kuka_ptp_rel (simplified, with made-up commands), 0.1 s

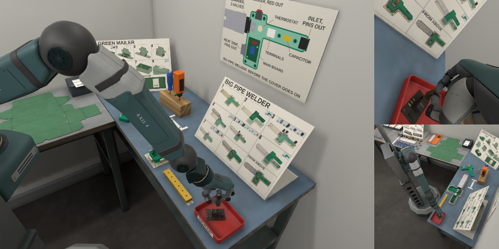R joints 89 57 93 -7 -13, 81 -630 862, -13 -2 -99, 20 -98 0, 1, tips 18 34 106, 18 57 108, 6 44 63. Torso joints 720. Base. Camera -374 -524 1520, 80 0 -61, 1 -100 1

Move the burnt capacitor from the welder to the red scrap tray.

PTP_REL {A1 1.18, A2 0.74, A3 -1.65, A4 0.94, A5 -0.35}
GRIP(0.4)
